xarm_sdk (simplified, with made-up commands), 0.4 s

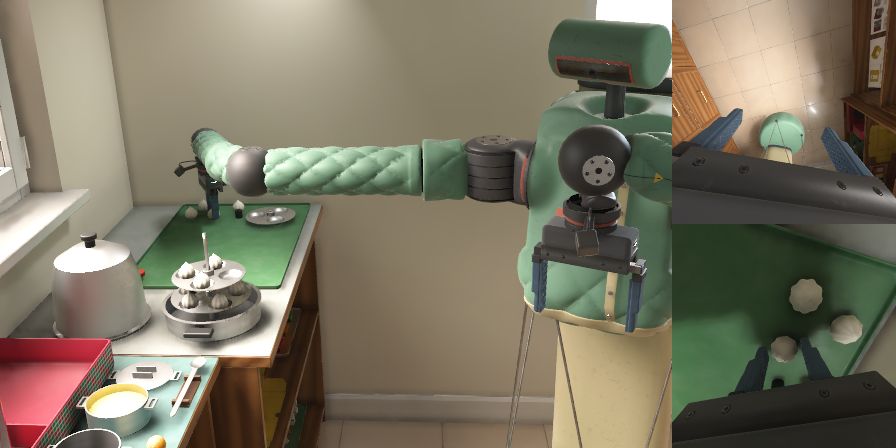R 4 -1147 27, 1 0 -100, -58 -81 0, 45. L 686 132 323, 0 0 -100, 0 -100 0, 110. Base. Camera 1647 388 830, -77 -52 -36, -54 84 -5
right.set_servo_cartesian([4.2, -1146.7, 27.2, -179.8, -0.2, -35.4])
right.set_gripper_position(348)
left.set_servo_cartesian([685.6, 131.9, 322.6, -179.9, 0.1, 0.0])
left.set_gripper_position(850)
base.move(0.0, 0.0, 0.0)

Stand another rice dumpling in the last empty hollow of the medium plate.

right.set_servo_cartesian([4.4, -1146.3, 25.3, -179.8, -0.2, -35.4])
right.set_gripper_position(313)
left.set_servo_cartesian([685.5, 132.0, 322.6, -179.9, 0.1, 0.0])
